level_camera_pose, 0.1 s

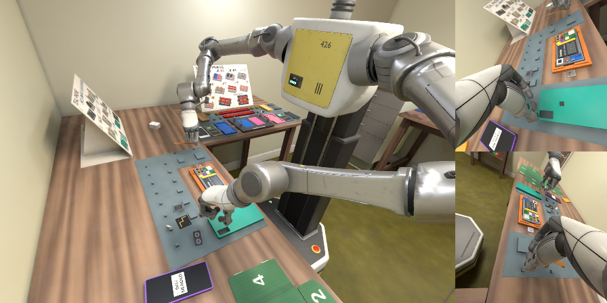R -107 481 804, 9 100 0, 15 -1 -99, 0, tips 18 41 123, 19 61 125, 7 47 73, -11 45 66. L 4 474 389, 0 100 0, 87 0 -50, 1, tips 18 -38 122, 19 -64 124, 7 -47 80, -11 -44 71. Base. Camera 528, 4 54 84, 100 -7 0
R473620451509600500515499401000t500500500i500500500m500500500r500500500 L501619347500600500587500450001t500500500i500500500m500500500r500500500 B500500500

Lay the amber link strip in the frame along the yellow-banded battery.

R479620441509600498498498400000t501504499i501496498 Lt500500501i499500500
